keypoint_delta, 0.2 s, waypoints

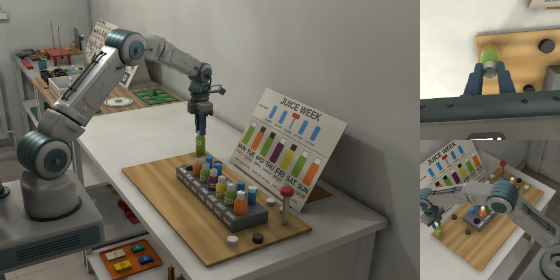R -31 629 1598, 1 100 0, 50 0 -87, 21. Base. Camera 1576, 0 38 92, 100 -1 0

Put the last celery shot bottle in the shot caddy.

R500491497510500482489500518
